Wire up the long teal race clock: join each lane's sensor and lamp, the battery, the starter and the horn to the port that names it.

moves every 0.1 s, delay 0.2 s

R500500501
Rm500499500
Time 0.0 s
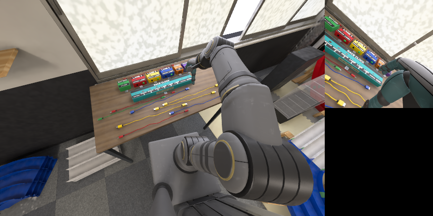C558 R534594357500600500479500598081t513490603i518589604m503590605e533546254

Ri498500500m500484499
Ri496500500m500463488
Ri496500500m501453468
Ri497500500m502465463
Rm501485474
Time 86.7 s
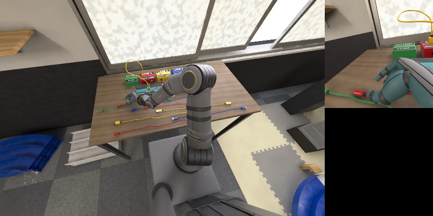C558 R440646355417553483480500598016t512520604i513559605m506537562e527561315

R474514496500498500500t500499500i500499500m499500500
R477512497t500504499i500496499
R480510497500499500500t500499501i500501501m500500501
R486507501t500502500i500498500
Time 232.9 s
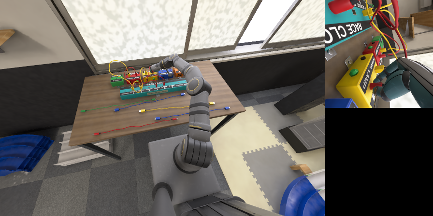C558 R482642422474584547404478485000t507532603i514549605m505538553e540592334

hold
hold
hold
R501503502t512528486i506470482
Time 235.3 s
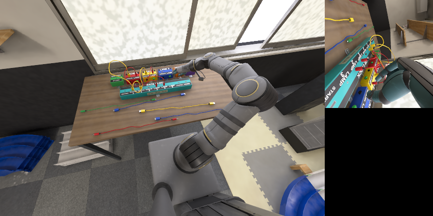C558 R523622388476585547403480486016t513520605i513559605m505537563e567564301

R452505469484512497500
R439508477480515498500
R432510482478516498500
R429511484478517500500
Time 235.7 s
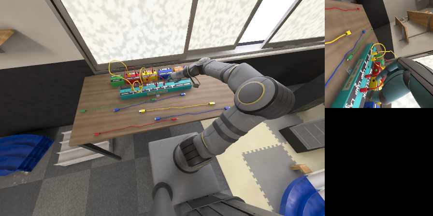C558 R512623374483591536402481500016t513520605i513559605m505537563e559553290

R427511485478518501500
R427511485478519503500
R427512485478519504500
R428512486479519506500
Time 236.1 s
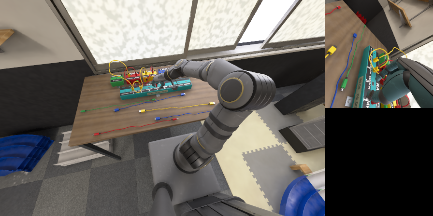C558 R489627368488598514404485524016t513520605i513559605m505537563e547550292

R428513486479519507500
R428513486480520508500
R428513485480520510500
R429513485481520511500
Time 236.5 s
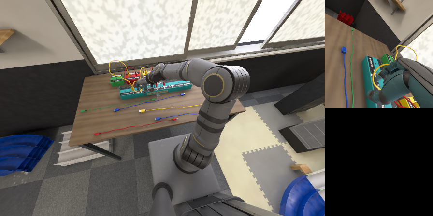C558 R464631362483598492413489549016t513520605i513559605m505537563e539551300

R429514485481520513500
R430514485482521514500
R430515485483521515500
R430515484484521516500
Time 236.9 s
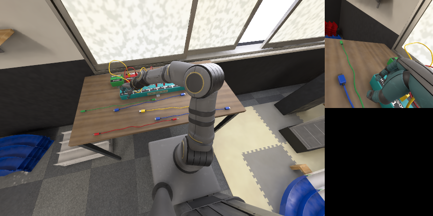C558 R439635357467591476428492569016t513520605i513559605m505537563e528555307

R430515484485521517500
R431515483487521518500
R432514484488522518500
R436513485489521518500
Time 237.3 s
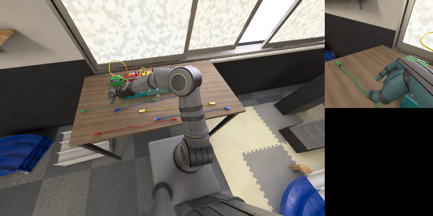C558 R414640351444578470448496586015t513520605i513559605m505537563e518564316

R440512486491520518500
R450510488493516516500e471557514
R462508491495513513500
R478505495497508508500
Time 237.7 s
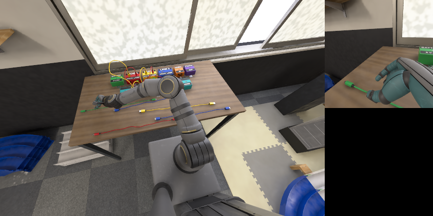C558 R391644345424561477470499595015t513520605i513559605m505537563e509582325

R490502499
R498500501500502502500
hold
hold
